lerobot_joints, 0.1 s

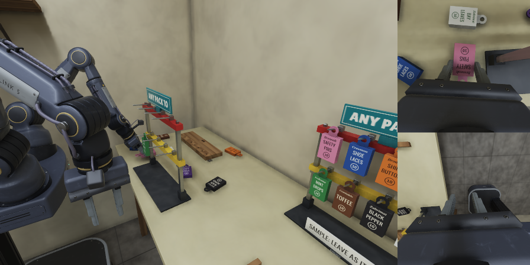R joints 22 6 -27 102 -12 58 -136, 292 -510 224, 0 0 -100, -100 -5 0, 40. L joints -16 53 -4 111 -117 24 116, 522 95 45, 51 0 -86, -8 -100 -5, 50. Torso joints 511. Base. Camera 300 -921 559, 45 81 -38, 87 -49 -2
{"right_j1.pos": 21.8, "right_j2.pos": 6.4, "right_j3.pos": -26.7, "right_j4.pos": 101.7, "right_j5.pos": -12.0, "right_j6.pos": 57.9, "right_j7.pos": -136.0, "right_grip.pos": 37, "left_j1.pos": -15.8, "left_j2.pos": 53.2, "left_j3.pos": -3.8, "left_j4.pos": 110.9, "left_j5.pos": -116.5, "left_j6.pos": 24.0, "left_j7.pos": 116.5, "left_grip.pos": 46, "t1.pos": 511.2, "forward.pos": 0.0, "left.pos": 0.0, "turn_left.pos": 0.0}

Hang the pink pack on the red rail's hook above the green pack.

{"right_j1.pos": 21.8, "right_j2.pos": 6.4, "right_j3.pos": -26.7, "right_j4.pos": 101.7, "right_j5.pos": -12.0, "right_j6.pos": 57.9, "right_j7.pos": -136.0, "right_grip.pos": 37, "left_j1.pos": -21.6, "left_j2.pos": 52.0, "left_j3.pos": -8.2, "left_j4.pos": 111.7, "left_j5.pos": -109.8, "left_j6.pos": 25.2, "left_j7.pos": 106.5, "left_grip.pos": 42, "t1.pos": 511.3, "forward.pos": -0.2, "left.pos": 0.0, "turn_left.pos": 0.0}
